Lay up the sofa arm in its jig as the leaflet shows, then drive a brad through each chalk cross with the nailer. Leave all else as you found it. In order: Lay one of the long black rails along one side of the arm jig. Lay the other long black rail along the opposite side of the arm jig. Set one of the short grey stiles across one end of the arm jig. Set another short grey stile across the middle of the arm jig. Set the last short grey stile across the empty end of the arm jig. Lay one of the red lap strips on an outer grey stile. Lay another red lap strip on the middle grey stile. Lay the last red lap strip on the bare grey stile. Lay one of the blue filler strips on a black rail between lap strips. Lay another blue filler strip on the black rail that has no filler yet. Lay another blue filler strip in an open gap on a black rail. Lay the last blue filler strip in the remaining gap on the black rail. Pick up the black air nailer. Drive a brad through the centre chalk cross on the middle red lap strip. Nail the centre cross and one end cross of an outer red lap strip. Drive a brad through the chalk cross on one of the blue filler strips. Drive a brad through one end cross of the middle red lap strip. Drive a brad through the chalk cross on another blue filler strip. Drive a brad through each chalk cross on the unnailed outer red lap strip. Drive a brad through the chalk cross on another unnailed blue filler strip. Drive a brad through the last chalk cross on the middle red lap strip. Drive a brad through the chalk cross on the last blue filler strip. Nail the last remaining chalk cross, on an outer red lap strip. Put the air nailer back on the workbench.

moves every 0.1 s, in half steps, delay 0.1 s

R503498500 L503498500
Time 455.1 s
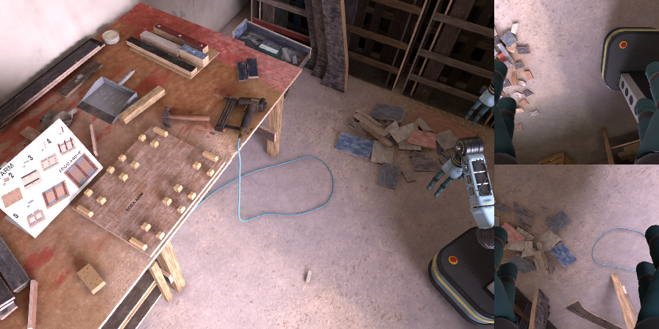C554 R755836556500600500416500446112t519434631i519566631m481566631r481434631e831791562 L691835466500600500584500554111t519566631i519434631m481434631r481566631e708814400

E508510
E528536
E553568
R504500499 E572593
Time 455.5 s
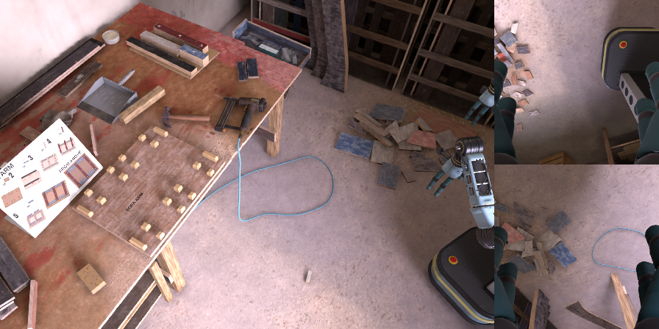C554 R755836556500600500416500446112t519434631i519566631m481566631r481434631e831791562 L691835466500600500584500554111t519566631i519434631m481434631r481566631e708814400

E577599
E565584
E541553
hold
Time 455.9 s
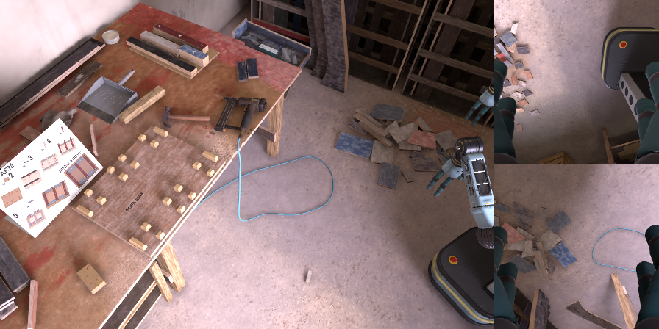C554 R755836556500600500416500446112t519434631i519566631m481566631r481434631e831791563 L691835466500600500584500554111t519566631i519434631m481434631r481566631e708814400

hold
hold
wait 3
E498500
E483500
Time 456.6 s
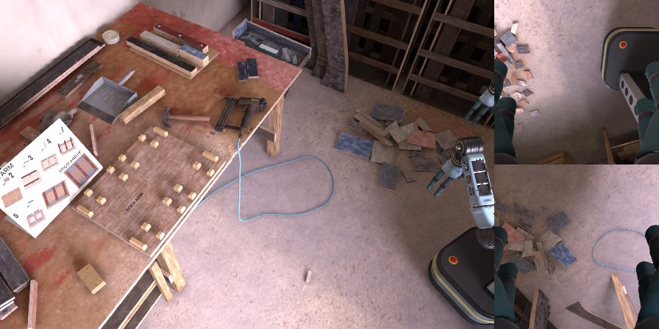C554 R755836556500600500416500446112t519434631i519566631m481566631r481434631e831791563 L691835466500600500584500554111t519566631i519434631m481434631r481566631e708814400

E457499
E424498
E393497
E368497
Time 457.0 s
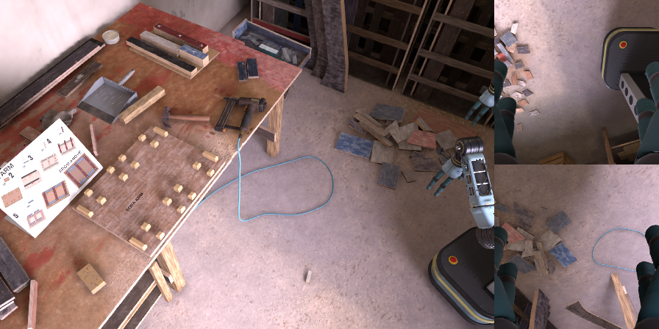C554 R755836556500600500416500446112t519434631i519566631m481566631r481434631e831791563 L691835466500600500584500554111t519566631i519434631m481434631r481566631e708814400

E352496
E346496
E351496
E367497
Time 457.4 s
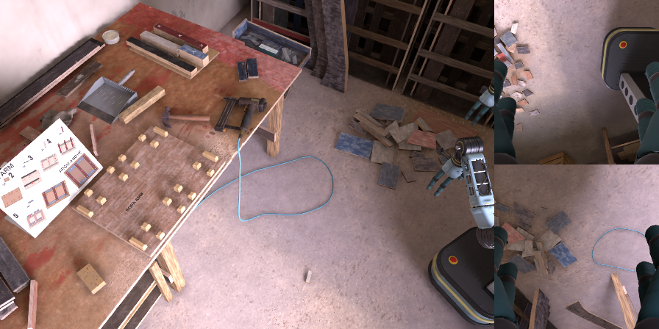C554 R755836556500600500416500446112t519434631i519566631m481566631r481434631e831791563 L691835467500600500584500554111t519566631i519434631m481434631r481566631e708814400

E392497
E424498
hold
hold
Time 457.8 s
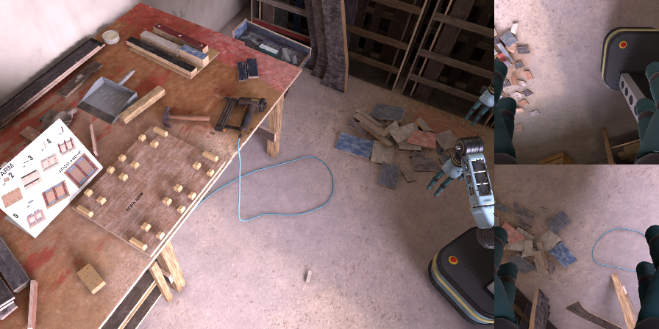C554 R755836556500600500416500446112t519434631i519566631m481566631r481434631e831791563 L691835466500600500584500554111t519566631i519434631m481434631r481566631e708814400

hold
hold
hold
hold
hold
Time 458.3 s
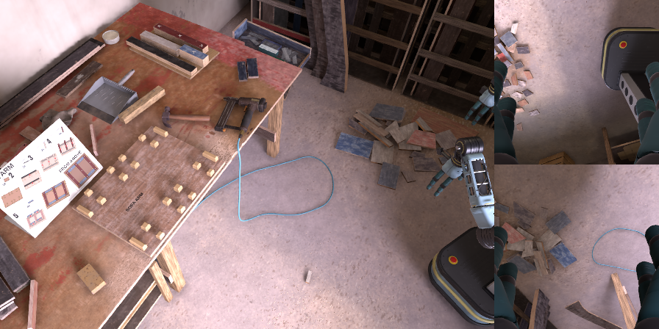C554 R755836556500600500416500446112t519434631i519566631m481566631r481434631e831791563 L691835466500600500584500554111t519566631i519434631m481434631r481566631e708814400

B501500501
B504500504
B508499509
B513498515
B519498521
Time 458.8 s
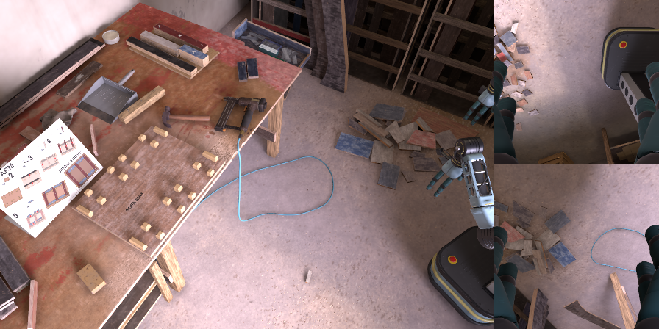C554 R752836557500600500417500445112t519434631i519566631m481566631r481434631e827791566 L690835466500600500583500555111t519566631i519434631m481434631r481566631e708814400

B524498526
B529498531
B533497535
B537497540
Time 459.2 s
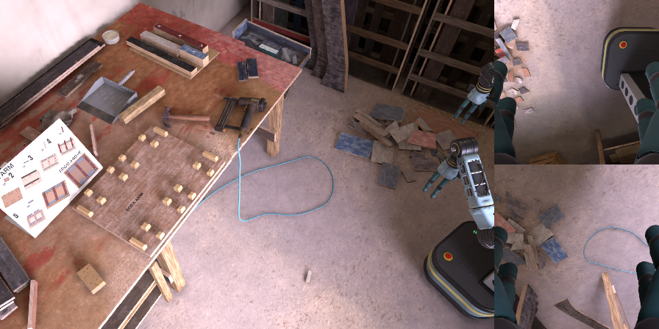C554 R739836561500600500421500438112t519434631i519566631m481566631r481434631e811792576 L684835465500600500578500562111t519566631i519434631m481434631r481566631e708814400

B541497545
B545497549
B548497553
B552497556
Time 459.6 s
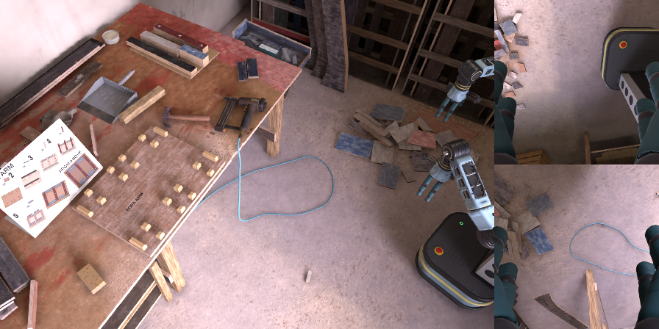C554 R717836564500600500431500428112t519434631i519566631m481566631r481434631e784791590 L676835462500600500569500572111t519566631i519434631m481434631r481566631e708814401

B555497559
B557497562
B559497564
R502498499 B560497566
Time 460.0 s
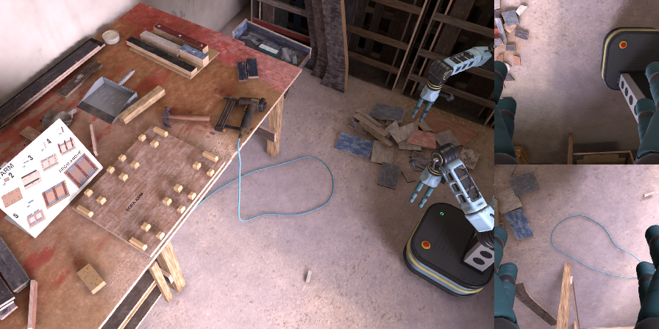C554 R686836564500600500445500416112t519434631i519566631m481566631r481434631e748791602 L665835456500600500555500584111t519566631i519434631m481434631r481566631e707814402

B562497567
B563497568
B563497569
B563498569
